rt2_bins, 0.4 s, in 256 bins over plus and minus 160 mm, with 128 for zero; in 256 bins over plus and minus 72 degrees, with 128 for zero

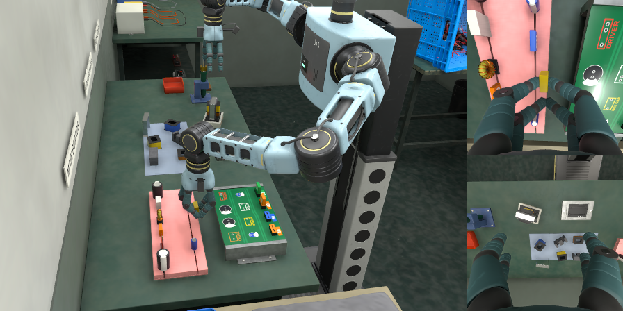R 361 -323 277, 0 0 -100, 0 100 0, 112, tips 19 -66 131, 19 66 131, -19 66 131, -19 -66 131. L 481 232 68, 1 0 -100, -100 -3 -1, 6, tips 19 9 130, 19 -13 131, -19 -4 130, -19 6 130. Base. Camera 596 1181 826, -18 -83 -52, -98 19 4

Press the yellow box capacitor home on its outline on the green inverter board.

0 128 128 128 128 128 128 0 128 128 128 128 128 128 128 128 128 128 128 128 62 155 132 128 126 126 255 128 128 128 128 128 128 128 128 128 128 128 128 128 128 128
